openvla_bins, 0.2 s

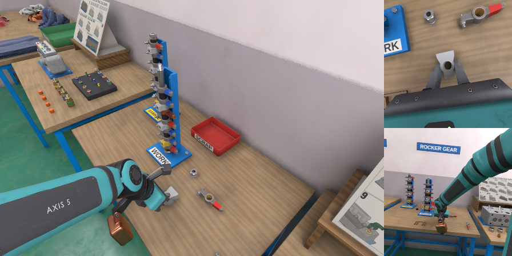R -84 221 688, 38 45 81, 65 50 -58, 31. Base. Camera 633, 0 -76 -65

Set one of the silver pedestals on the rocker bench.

128 128 128 128 128 128 98 128 128 128
